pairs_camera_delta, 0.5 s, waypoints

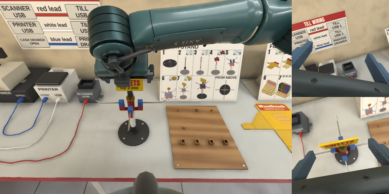R -51 -53 412, 0 17 99, 100 0 0, 110. L -362 -114 267, 18 -60 78, 88 45 15, 110. Base. Head 0 42. Camera 540, 0 -74 -67

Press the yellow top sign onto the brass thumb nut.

R: position x=+114 y=+0 z=-36 rotation rx=-2.3 ry=-9.3 rz=-9.4 | L: position x=+0 y=+0 z=+0 | base forward=+0 left=+0 turn_left=+0.0 | head pan=+0.1 tilt=-0.1
